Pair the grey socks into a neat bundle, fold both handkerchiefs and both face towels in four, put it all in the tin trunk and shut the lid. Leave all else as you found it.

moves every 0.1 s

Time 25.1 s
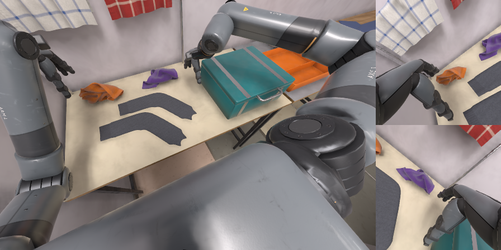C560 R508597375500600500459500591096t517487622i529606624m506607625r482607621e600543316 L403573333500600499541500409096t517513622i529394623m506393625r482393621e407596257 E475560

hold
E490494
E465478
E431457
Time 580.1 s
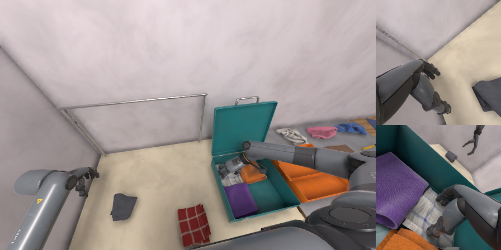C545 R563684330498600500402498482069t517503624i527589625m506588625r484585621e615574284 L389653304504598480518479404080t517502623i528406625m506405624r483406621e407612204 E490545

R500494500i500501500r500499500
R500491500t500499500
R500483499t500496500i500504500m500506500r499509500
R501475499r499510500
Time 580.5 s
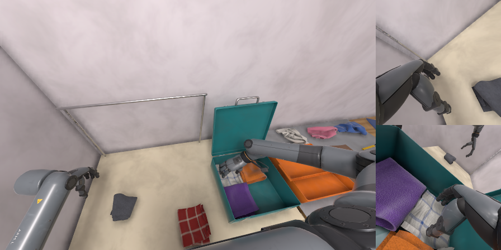C545 R563680330497600500402497482072t517502624i528591625m506590625r484586621e616571282 L389653304504598480518479404080t517502623i528406625m506405624r483406621e406612204 E490545

R501472500
R501474499
R501485499
R500495500
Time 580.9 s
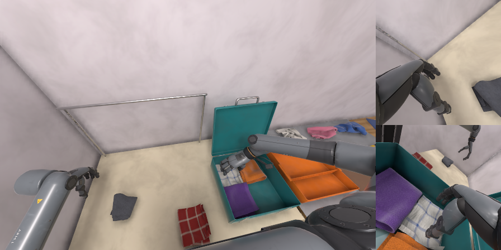C545 R563670330497600500402497482078t517499624i528593625m506594625r483594621e619564280 L389653304504598480518479404080t517502623i528406625m506405624r483406621e406612204 E490545

hold
hold
hold
R500498500t500498500i500501500
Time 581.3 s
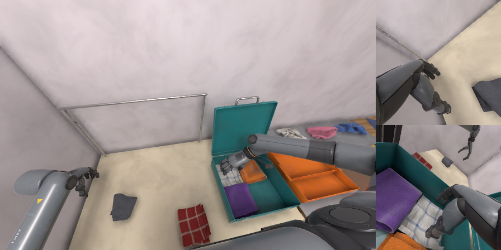C545 R563670330497600499402497482078t517499624i528593625m506594625r483594621e619564280 L389653304504598480518479404080t517502623i528406625m506405624r483406621e406612204 E490545

R500485498t500499500r500499500
R499471496500500499500t500505501i500498500m500498500
R499464495t500503500i500498500e506471492
R496465494500500499500i500497500m500497500r500497500e504472493 Le500499500
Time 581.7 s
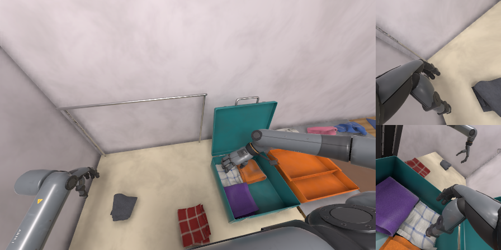C545 R563660329498600500402498482075t517501625i528592625m506593625r483593621e621556278 L389653304504598480518479404080t517502623i528406625m506405624r483406621e406612204 E490545

R482476490t500500499
R467489486500500500500t500502500i500497500m500496500r500496500
R460494484t500503500i500497500r500497500
R459495484t500503500
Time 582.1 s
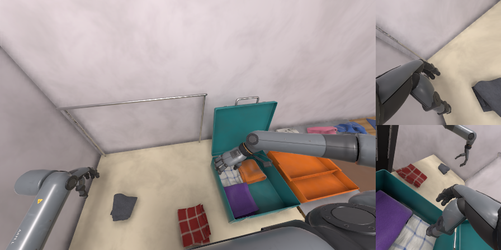C545 R549653323499600500402499482069t517503624i527589625m506589625r484589621e621552277 L389653304504598480518479404080t517502623i528406625m506405624r483406621e406612204 E490545

R459499481
R460502479500499500500m500499500
R461503479t500506500i500497500m500497500
R461504479t500499500i500501500m500499500
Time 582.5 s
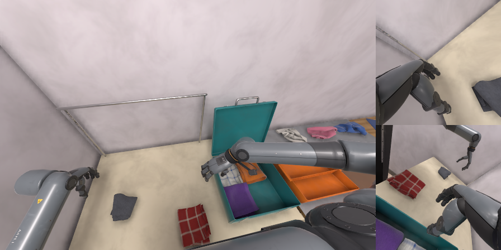C545 R532653314499600500402499481063t517507624i527587625m506587625r484588621e619558281 L389653304504598480518479404080t517502623i528406625m506405624r483406621e406612204 E490545

R460504479500499500500t500505500i500498500m500499500e491520513
R462505478t499498500i500501500m500502500
R470512475
R478521469
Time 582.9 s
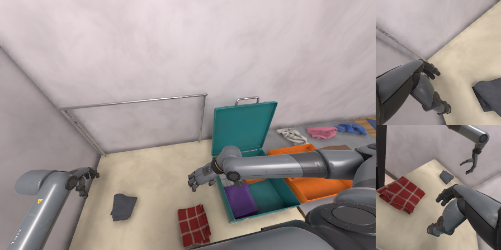C545 R517658303500600500402499480066t517506624i527588625m506588625r484588621e616568285 L389653304504598480518479404080t517502623i528406625m506405624r483406621e407612203 E490545

R482524467501499500500
R483524467
R482524468
R483525468500499500500
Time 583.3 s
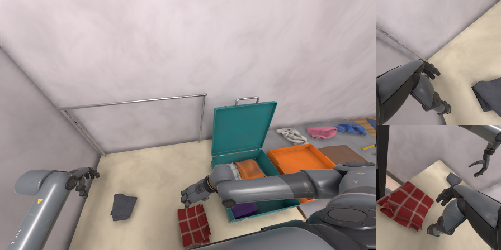C545 R509668289500600500402500479066t516505624i527588625m506588625r484588621e613582281 L389653304504598480518479404080t517502623i528406625m506405624r483406621e406612204 E490545

R488524468
R493523468500499500500
R496522469
R497522471501499500500
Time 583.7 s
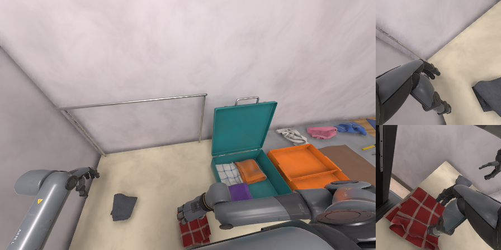C545 R506678276500600500403500478066t516505624i527588625m506588625r484588621e610594274 L389653304504598480518479404080t517502623i528406625m506405624r483406621e406612204 E490545

R498516481
R499511491500499500500
R500509497
R500508499
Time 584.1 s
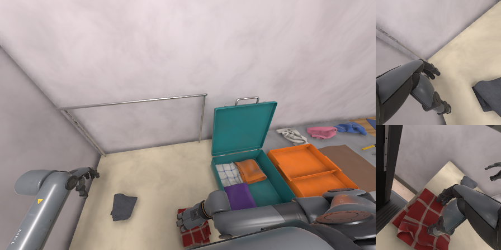C545 R506683272500600500403500477066t516505624i527588625m506588625r484588621e609598270 L389653304504598480518479404080t517502623i528406625m506405624r483406621e407612204 E490545

hold
R500501500
R500500500t500501500m500499500r500495500
Rt501506500i500498500m500498500
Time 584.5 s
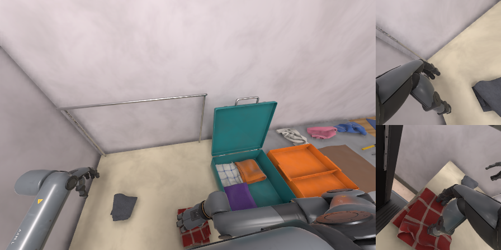C545 R506684272500600500403500477066t517506624i527588625m506588625r484586621e608598270 L389653304504598480518479404080t517502623i528406625m506405624r483406621e406612204 E490545

Rt501510500i500495500m500496500
R500502500t501509500r500498500
R500503500500500501500i500496499m500496499r500496500
R500504500t500502499i500496499m500495499r501494500
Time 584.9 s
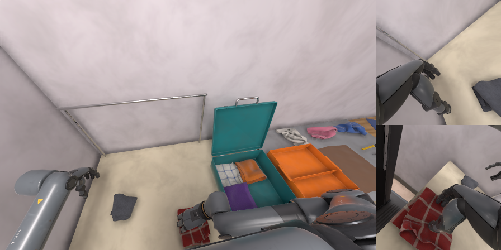C545 R506685272499600500403499477051t518515624i527582625m506583624r484581621e608598270 L389653304504598480518479404080t517502623i528406625m506405624r483406621e407612204 E490545

R501504500r501494500
R501505500i500498500m500496500r501494500
R501504500t499500500
R501503500i500499500r500497500
Rm500498500r500498500
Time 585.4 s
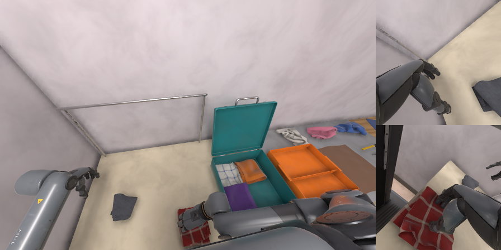C545 R506686272499600500403499477047t517515623i527580624m506579624r485574621e608599270 L389653304504598480518479404080t517502623i528406625m506405624r483406621e407612204 E490545

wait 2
Rr500499500
R501499501
R501493500
R501491500t500498500m500501500r500501500
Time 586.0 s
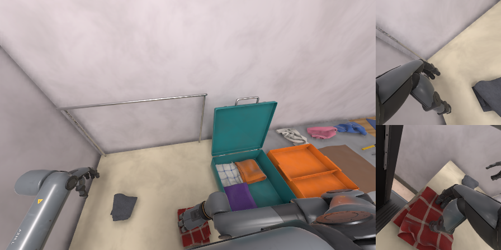C545 R506685272499600500403500477046t517516623i527579624m506577624r485573621e608598270 L389653304504598480518479404080t517502623i528406625m506405624r483406621e407612204 E490545

R501493500t500494501i500504501m500506501r499508500
Rt500490501i501508501m500511501r499513500
Rt500491500i501509500m500511500r499513500
Rr499510500
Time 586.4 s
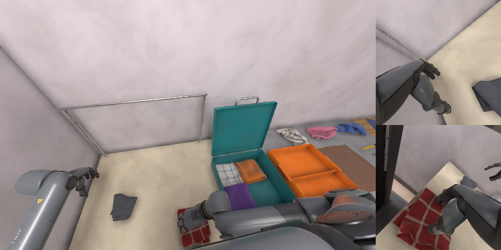C545 R506683272499600500403499477063t517507624i527586625m506587625r484584621e609597270 L389653304504598480518479404080t517502623i528406625m506405624r483406621e407612204 E490545

hold
hold
Rt500499500
R500501500
R500503500
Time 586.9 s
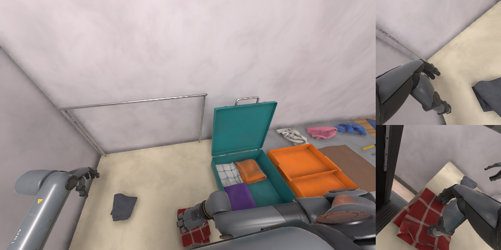C545 R506683272499600500403499477069t517504624i527589625m506590624r484590621e609597270 L389653304504598480518479404080t517502623i528406625m506405624r483406621e407612204 E490545

R500505500
R500506500
R500506500
R500505500
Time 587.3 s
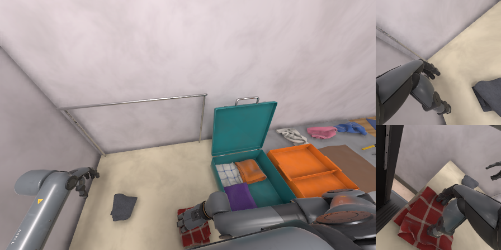C545 R506685272499600500403499477069t517504624i527589625m506590624r484590621e608598270 L389653304504598480518479404080t517502623i528406625m506405624r483406621e407612204 E490545

R500504500
hold
hold
Rt500503500i500498500m500497500r500498500
Rt500505500i500497500m500499500r501493500
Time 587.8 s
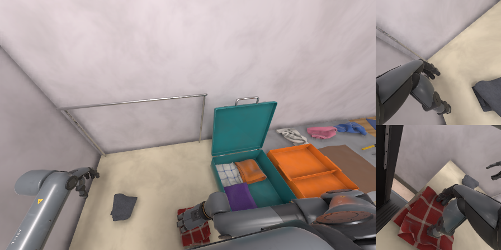C545 R506686272499600500403499477069t517503624i527588625m506589624r484589621e608599270 L389653304504598480518479404080t517502623i528406625m506405624r483406621e407612204 E490545

Rt501512500i499493500m500497500
Rt501519500i499490500m500495500
Rt501519499i499490500m500493500r500497500
Rt501515499i499492500m500493500r500495500
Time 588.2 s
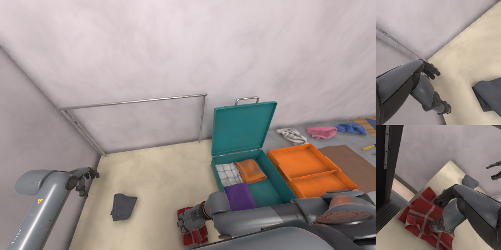C545 R506686272500600500403500477046t517518623i526579625m506583624r484582621e608599270 L389653304504598480518479404080t517502623i528406625m506405624r483406621e406612204 E490545

Rt501508499i500494500m500493500r501492500
Rt500503500i500495500m500494500r501491500
R501503500t500501500m500495500r501493500
Rt500499500i500497500m500496500r500495499
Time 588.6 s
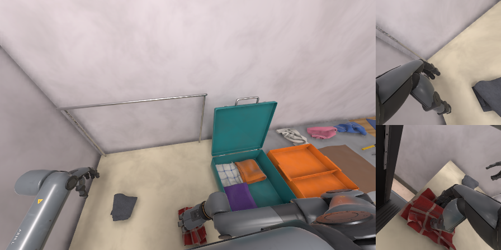C545 R506686272499600500403499477037t517522623i526574625m506576624r485572621e608599270 L389653304504598480518479404080t517502623i528406625m506405624r483406621e407612204 E490545

Ri500499500m500498500
Rt500496500i500502500m500501500r500503500
Rt500494501i500505500m500504500r499507500
Rt500493501i501505500r499508500
Rt500493501i500505500m500503501
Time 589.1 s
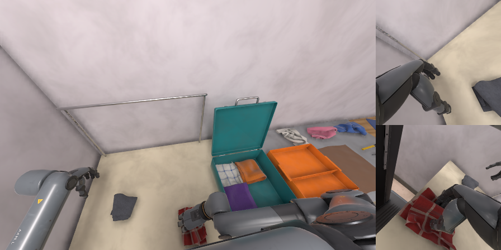C545 R506686272499600500403499477042t517519623i526577625m506578624r485577621e608599270 L389653304504598480518479404080t517502623i528406625m506405624r483406621e407612204 E490545

Rt500493500i500504500
Rt500493500
Rt500493500m500501500
Rt500501500i500499500m500499500r500495500
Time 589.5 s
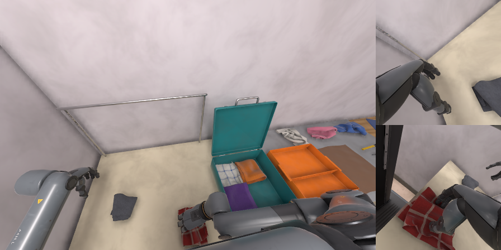C545 R506686272499600500403499477049t517514623i527580624m506579625r485579621e608599270 L389653304504598480518479404080t517502623i528406625m506405624r483406621e407612204 E490545

Rt500508500i500496500m500498500
Rt501515499i499493500m500496500r500495500
Rt501518498i499491499m500495499
Rt501518497i499491499m500494499r500497500
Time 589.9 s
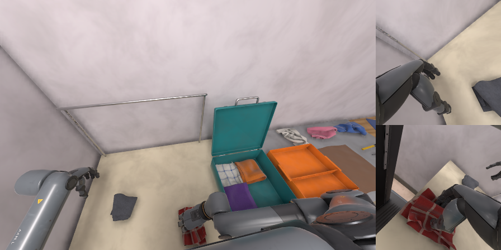C545 R506686272499600500403499477033t517525622i526574624m506576624r485574621e608599270 L389653304504598480518479404080t517502623i528406625m506405624r483406621e406612204 E490545

Rt501511498i499493499m500494499r500496500
Rt500503500i500496500m500496500r500495500
Rt500497501m500497500r500495500
Rt499496501i500499500r500496500
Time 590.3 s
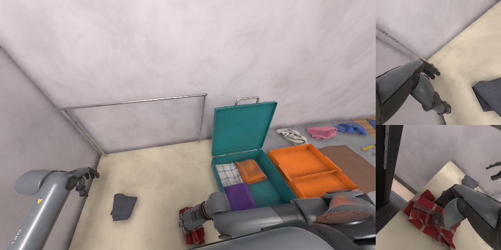C545 R506686272499600500403499477019t518534621i525568624m506570624r486568621e608599270 L389653304504598480518479404080t517502623i528406625m506405624r483406621e407612204 E490545

Rt500495501i500501500r500499500
Rt499492502i500501501m500500501r500502500
Rt499491502m500500501
Rt499491502
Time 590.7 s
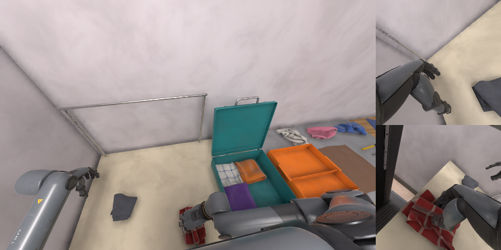C545 R506686272499600500403499477025t517528623i525569624m506569624r485569621e608599270 L389653304504598480518479404080t517502623i528406625m506405624r483406621e407612204 E490545

hold
Rt500494501
Rm500499501
Rt500495501
Rt500500501i500498500m500497500r500498500
Rt500505499i500497499m500498499r501494500
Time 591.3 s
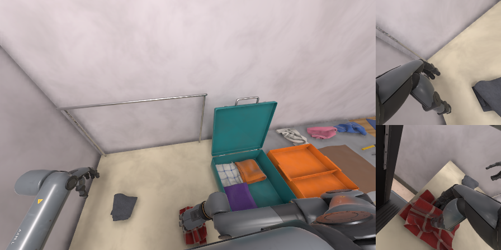C545 R506686272499600500403499477027t517524624i525568625m506568625r486568621e608599270 L389653304504598480518479404080t517502623i528406625m506405624r483406621e407612204 E490545

Rt501511498i500494499m500497499r501494500
Rt501513497i499494499m500497499r500495500
Rt501512497i500494499m500497499
Rt501512497i500494499m500496499r500498500
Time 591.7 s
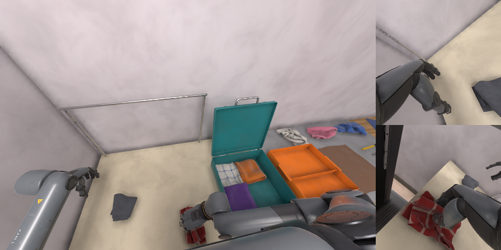C545 R506686272499600500403499477012t517536621i525562624m506565624r486562621e608599270 L389653304504598480518479404080t517502623i528406625m506405624r483406621e406612204 E490545

Rt501507498r500498500
Rt500503499r500498500
Rt501505499i500495499m500497500r500497500
Rt500504499i500496499
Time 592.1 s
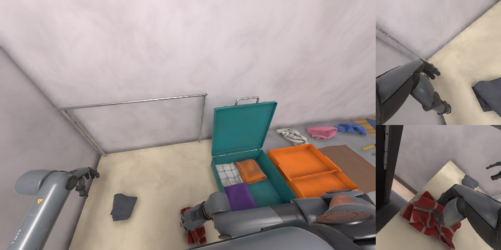C545 R506686272499600500403499477004t518540620i525559623m506562623r486560621e608599270 L389653304504598480518479404080t517502623i528406625m506405624r483406621e406612204 E490545

Rt501507498i500495499m500497500r500498500
Rt501508497i500494498m500496499r500498500
Rt501509497
Ri500494498r500498500
hold
Rt501509497
Ri499493498m500497499
hold
Rt501510497r500499500
hold
Rm500496499
Rt501511496i499492498r500499500
hold
Rr500498500
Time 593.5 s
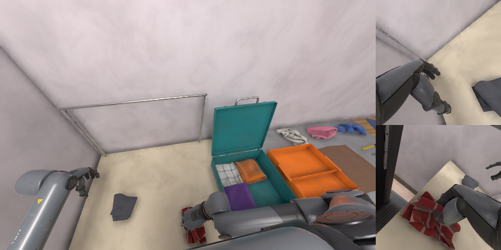C545 R506686272499600500403499477001t517541622i524557624m506558623r487555621e608599270 L389653304504598480518479404080t517502623i528406625m506405624r483406621e406612204 E490545

Rt501512496i499492497m500496499
hold
Rm500496499
R501500501i499491497
R501496501t501513495m500495498r500499500
R500493501
R500492500
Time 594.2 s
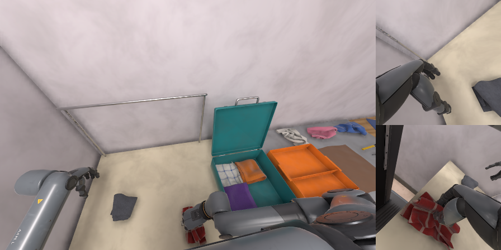C545 R506685272499600500403499477000t517540622i524557624m506558624r487553621e609598270 L389653304504598480518479404080t517502623i528406625m506405624r483406621e407612204 E490545

R499488502
R499482506
R499478508
R499477508
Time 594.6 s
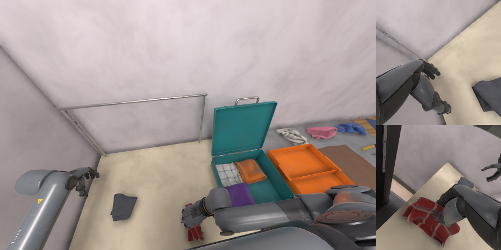C545 R506678274499600500403499477000t517540622i524557624m506558624r487553621e610595272 L389653304504598480518479404080t517502623i528406625m506405624r483406621e406612204 E490545

R499483506
R499493503
hold
R500500500
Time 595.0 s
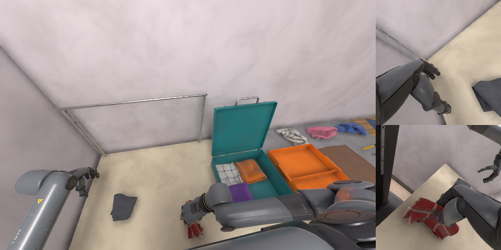C545 R505673276499600500403499477000t517540622i524557624m506558624r487553621e611593274 L389653304504598480518479404080t517502623i528406625m506405624r483406621e406612204 E490545

hold
hold
R500493510
R501485521500501500500
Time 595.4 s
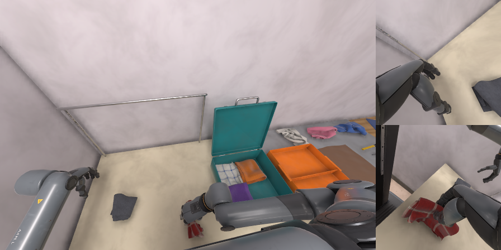C545 R505673276499600500403499477000t517540622i524557624m506558624r487553621e611592275 L389653304504598480518479404080t517502623i528406625m506405624r483406621e407612204 E490545

R501482526
R500483525
R500483525
R501482525
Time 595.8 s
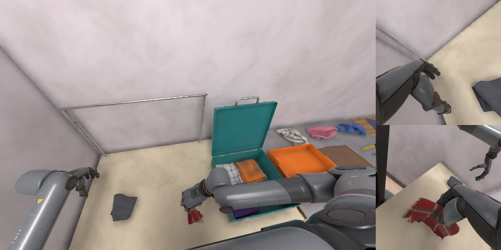C545 R506665288499600500403499477000t517540622i524557624m506558624r487553621e611585281 L389653304504598480518479404080t517502623i528406625m506405624r483406621e407612203 E490545

R501482525500501500500
R501482525
R507483522500501500500
R514482521500501500500
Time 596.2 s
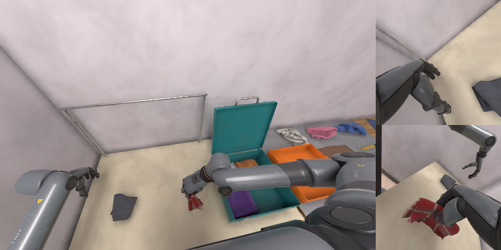C545 R507657298499600500402499479000t517540622i524557624m506558624r487553621e612578286 L389653304504598480518479404080t517502623i528406625m506405624r483406621e407612203 E490545

R517482519
R517483519500501500500
R517483519500502500500
R517482519
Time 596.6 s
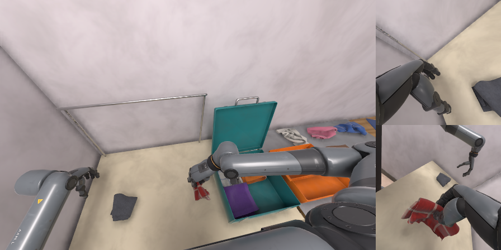C545 R514649307499600501402499481000t517540622i524557624m506558624r487553621e615567286 L389653304504598480518479404080t517502623i528406625m506405624r483406621e406612204 E490545

R517483519499501500500
R518484519
R523490514
R529495510
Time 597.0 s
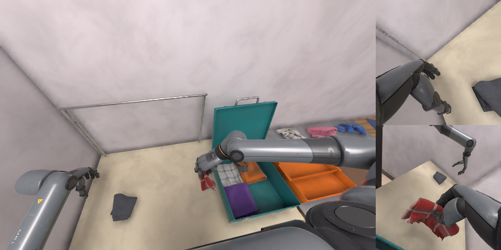C545 R523643314499600500402499482000t517540622i524557624m506558624r487553621e618557284 L389653304504598480518479404080t517502623i528406625m506405624r483406621e407612203 E490545

R531498507
R531499506
R531499507
R531499507
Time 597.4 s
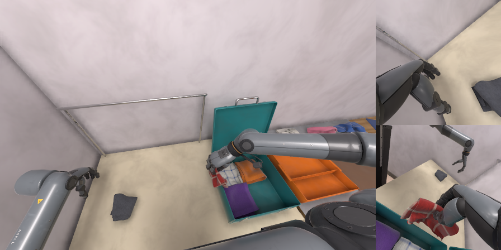C545 R534642317499600500402499482000t517540622i524557624m506558624r487553621e621550278 L389653304504598480518479404080t517502623i528406625m506405624r483406621e406612204 E490545

R531498507
R531499507
R532502503
R533505499
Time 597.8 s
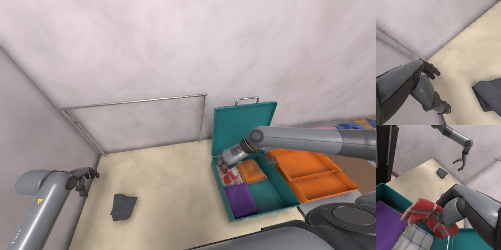C545 R550642320499600500402499482000t517540622i524557624m506558624r487553621e622545273 L389653304504598480518479404080t517502623i528406625m506405624r483406621e407612204 E490545

R533506498
R532506497
R533507497
R533506498
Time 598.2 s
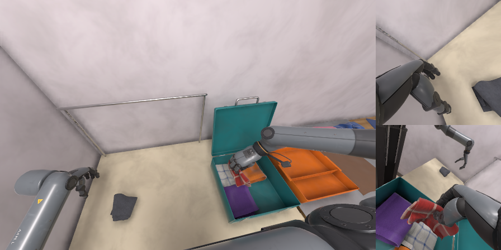C545 R564645319499600500402499482000t517540622i524557624m506558624r487553621e623540269 L389653304504598480518479404080t517502623i528406625m506405624r483406621e407612204 E490545

R533506497
R533507497
R530509494
R528510490
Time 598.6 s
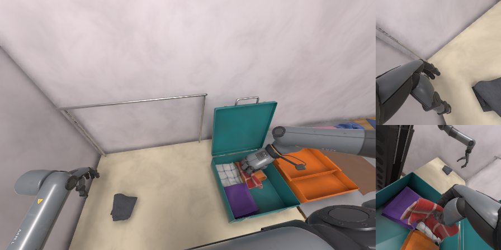C545 R578648317499600500402499482000t517540622i524557624m506558624r487553621e623538267 L389653304504598480518479404080t517502623i528406625m506405624r483406621e406612204 E490545

R527511488
R527511489
R527511489
R527511489
